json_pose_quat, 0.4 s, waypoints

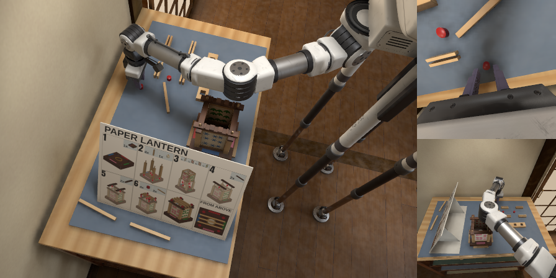R 877 94 851, 0 0 -100, 1 100 0, 30. Base. Camera 575 753 1852, 1 -44 -90, -97 -21 10
{"arm": {"position": [0.877, 0.094, 0.851], "rotation": [0.000, 0.007, 1.000, 0.002], "gripper": 0.030}, "base": [0.000, 0.000, 0.000]}

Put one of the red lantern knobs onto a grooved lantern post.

{"arm": {"position": [0.878, 0.094, 0.823], "rotation": [0.001, 0.002, 1.000, 0.002]}}
